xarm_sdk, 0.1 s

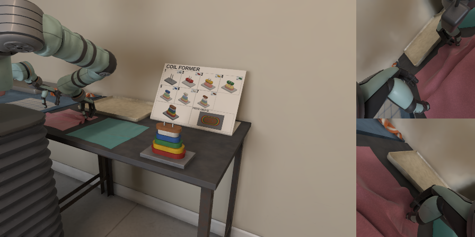R 491 53 13, 0 0 -100, 100 -3 0, 10, tips 12 26 105, 17 50 105, 3 49 105. L 427 231 59, 1 0 -100, -100 3 -1, 48, tips 12 -9 105, 18 -69 105, 4 -69 105. Base. Camera -290 -825 407, 85 41 -34, 45 -89 3
right.set_servo_cartesian([490.9, 53.2, 12.7, -179.8, -0.1, 88.3])
right.set_gripper_position(109)
right.move_thumb(12.4, 26.1, 104.9)
right.move_index(17.5, 49.6, 105.1)
right.move_middle(3.3, 48.5, 105.1)
left.set_servo_cartesian([427.2, 230.9, 59.3, -179.7, 0.0, -91.5])
left.set_gripper_position(502)
left.move_thumb(12.5, -9.1, 104.7)
left.move_index(18.0, -69.3, 105.4)
left.move_middle(3.7, -69.3, 105.4)
base.move(0.0, 0.0, 0.0)

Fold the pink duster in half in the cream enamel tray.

right.set_servo_cartesian([506.5, 51.6, 10.2, -179.9, 0.0, 88.2])
right.set_gripper_position(121)
right.move_thumb(12.0, 26.7, 104.8)
right.move_index(17.6, 50.9, 105.4)
right.move_middle(3.3, 49.5, 105.1)
left.set_servo_cartesian([427.9, 230.8, 59.1, -179.7, 0.0, -91.5])
left.set_gripper_position(507)
left.move_thumb(12.7, -8.6, 104.8)
left.move_index(17.9, -69.5, 105.4)
left.move_middle(3.7, -69.4, 105.4)
base.move(0.0, 0.1, 0.0)
